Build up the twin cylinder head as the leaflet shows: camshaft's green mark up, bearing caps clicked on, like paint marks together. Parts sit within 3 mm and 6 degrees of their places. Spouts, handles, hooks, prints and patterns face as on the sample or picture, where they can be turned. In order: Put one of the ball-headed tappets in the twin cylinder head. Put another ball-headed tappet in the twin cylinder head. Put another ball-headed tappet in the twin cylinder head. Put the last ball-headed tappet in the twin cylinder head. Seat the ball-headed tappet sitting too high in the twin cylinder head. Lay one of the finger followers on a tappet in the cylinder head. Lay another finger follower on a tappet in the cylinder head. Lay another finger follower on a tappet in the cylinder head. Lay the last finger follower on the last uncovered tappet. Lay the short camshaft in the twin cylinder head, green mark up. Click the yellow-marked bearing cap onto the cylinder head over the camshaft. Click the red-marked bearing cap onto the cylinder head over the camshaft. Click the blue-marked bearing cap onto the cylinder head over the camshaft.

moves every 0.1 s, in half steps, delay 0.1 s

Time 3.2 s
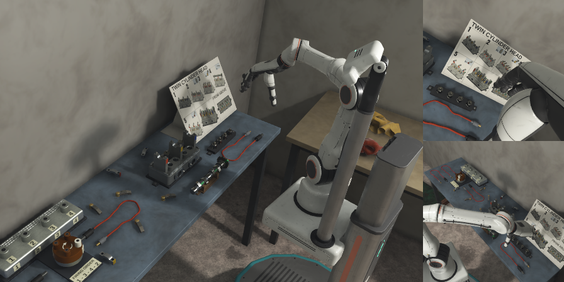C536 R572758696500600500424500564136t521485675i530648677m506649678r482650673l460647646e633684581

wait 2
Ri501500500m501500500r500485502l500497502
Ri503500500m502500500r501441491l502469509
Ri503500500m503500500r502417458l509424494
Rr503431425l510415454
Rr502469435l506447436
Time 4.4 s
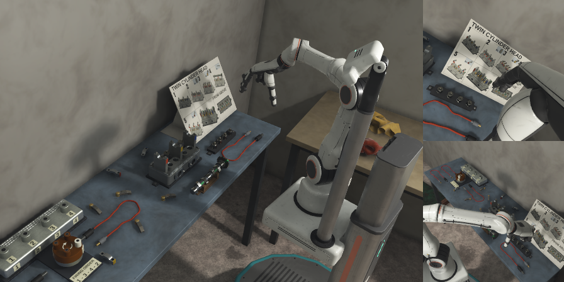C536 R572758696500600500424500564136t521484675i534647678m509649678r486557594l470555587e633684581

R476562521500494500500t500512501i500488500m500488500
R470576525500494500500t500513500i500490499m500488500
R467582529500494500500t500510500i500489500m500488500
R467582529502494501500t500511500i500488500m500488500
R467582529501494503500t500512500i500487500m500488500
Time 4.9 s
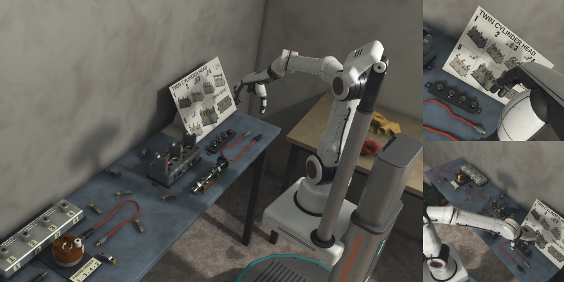C536 R564777703501600499420501560102t522503677i533626678m509629678r486557594l470555585e629683594

R467582529501494503500t500510500i500488500m500488500
R467584529503494503500t500510500i500488500m500488500
R470582525504494501500t500509500i500488500m500488500
R476576519502496501500t500510500i500488500m500488500
R485562512501496503500t500510500i500488500m500488500
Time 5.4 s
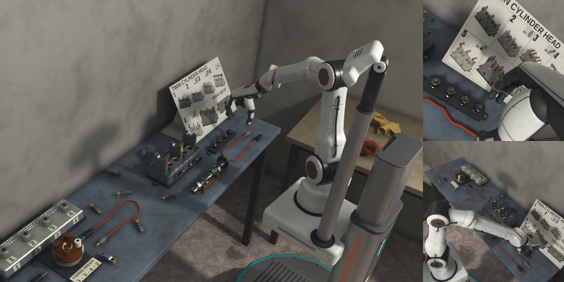C536 R555800710501600499417501555066t521520677i534606678m509609678r486557594l470555585e622685613

R492538506t500510500i500488500m500488500
R497514501t500510500i500495500m500489500
Rt500511500i500496500m500495500
R503498499502500501500t500500499m500499500
Rt500509498i499493499m500495498r500500498l501501498
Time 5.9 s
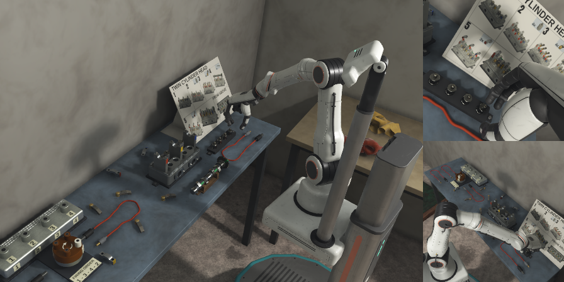C536 R554807711500600499416500554036t522536677i534593678m509594678r486557594l470555585e619687619

R501498498t500503500i500499500m500498500r499500500l500500499
Ri500501500r500500501
R498500499t500499501
R485510501t501511497i500495498m500495498r500500498l501501498
R472522501t500502500i500501500m501500500r499500500l501500500
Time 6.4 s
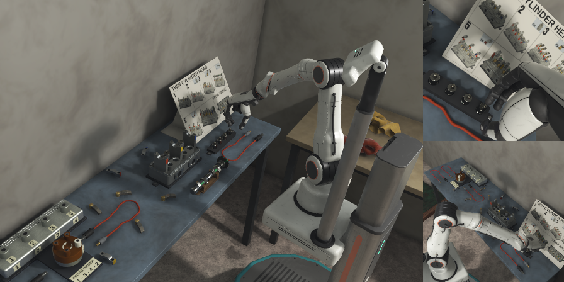C536 R553808712500600500416500554032t521539677i533591678m509592678r486557594l469555584e619687619

R474532501m500501500r500500501
R485534501t499497501i500501501m500499501
R494530500502500501500t500503500i500496500m500496500
R499522497t500504500
Rt500504500i500495500m500495500
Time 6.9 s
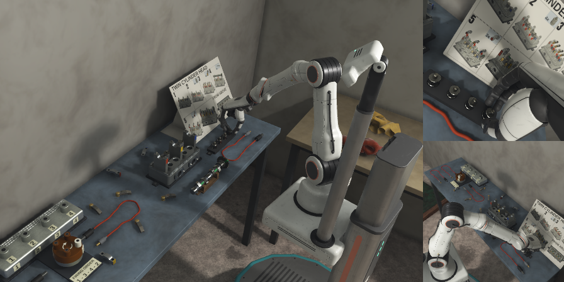C536 R548816712500600500416500554024t522543676i533589678m509588678r486557594l470555584e615689625

R503500499t500503500i500496500m500496500
Rt500503500i500496500m500495500
Rt500503500i500495500m500499500
Rt499504500m500501500
Rt500501499i500499499m500498499
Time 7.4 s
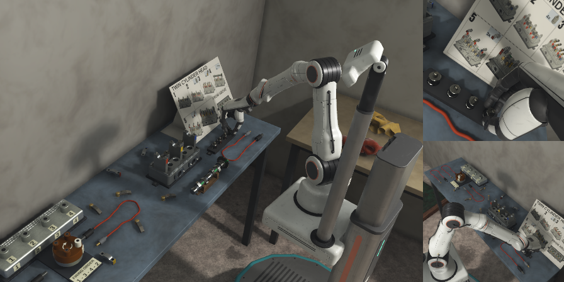C536 R548817712500600500416500554015t522548677i534583678m509584678r486557594l470555584e614689625

R501500498t501505498i499498498m500495498r500500497l500501498
Rt502509497i499496498m499493497r500500496l501500496
R501484498m499494498r500500496l501501496
R501458496r500500496l501501496
R495434483500504500500t500509498r500500496l501501496
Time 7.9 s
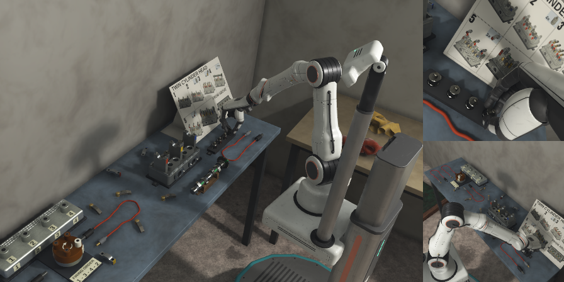C536 R548815712500600500416500554012t522549676i533583677m508582677r486557590l470556580e615689625

R489422460500506500500t500510497i499496499r499500496
R480422436500506500500t500509498r499501496l500501497
R475434419500506500500t500510497i499495499r500501496l500501497
R468448410498506499500t500511496i499494498m500494497r500501496l500501497
R462458408498506499500t500512496r500501496l500501497
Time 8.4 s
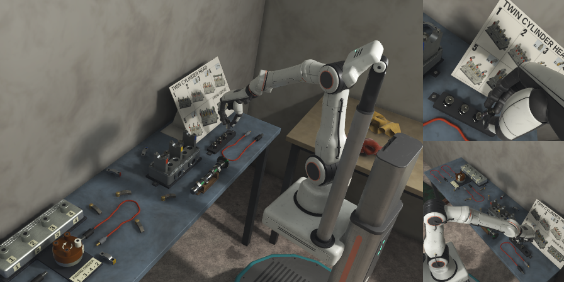C536 R543797697500600501419499558012t522549676i533583678m508582678r486558583l470558575e621684607

R458462409498506499500t500513496i499493497m500493497r499501497
R453466409498506499500i499494498r499502498l500501499
R447470409498506499500
R445474411498506499500
R441476416498506499500r500502499
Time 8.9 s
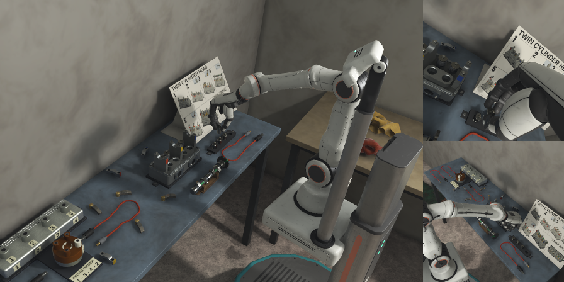C536 R531788673500600501423499563011t522550676i534582677m509582677r486560580l469559572e630683593

R438476417497506501500
R435480420497506501500
R430484420497506501500
R427488425497506501500
R424490427497506501500
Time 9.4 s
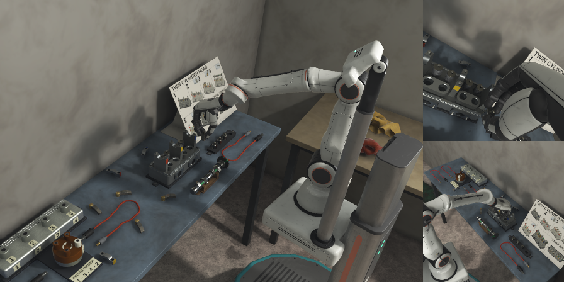C536 R513782651500600501427500568011t522550676i534582677m509582677r486561579l469559572e631683594

R421494430500506500500
R419500434500506500500
R418512437497506501500
R420526444497506501500
R434538458499506502500
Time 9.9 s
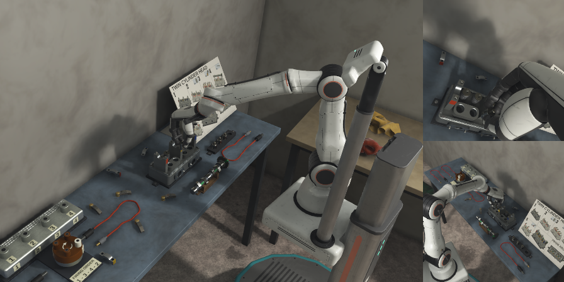C536 R491783632501600501431500573011t522550676i534582677m509582677r486561579l469559572e615684597

R460548475499504502500t499512497i499493498
R482540490499504504500
R497520497
R502500501499500502500
hold
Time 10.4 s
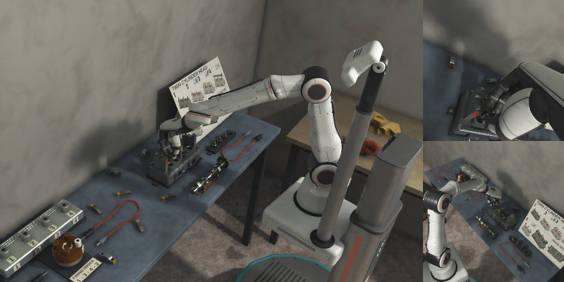C536 R482792627500600501434500575011t522549676i534582678m509582677r486561579l469559572e602687597

R504498501
hold
R504498501
R506496502
hold
hold
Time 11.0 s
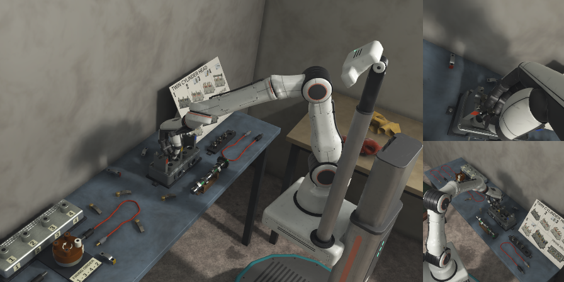C536 R482792627500600500434500575011t522549676i534582678m509582677r486561579l469559572e602687597

hold
R504500501
R503504499
R503508499
R500510500
R500510500
R502508501
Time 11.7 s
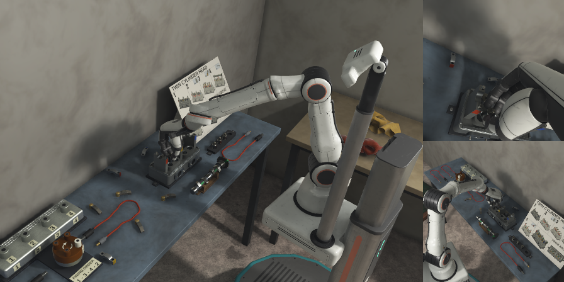C536 R482794627500600500434500575011t522549676i534582678m509582677r486561579l469559572e601687597

R503508499
R502508501
R502508501
R504508501
R504508501
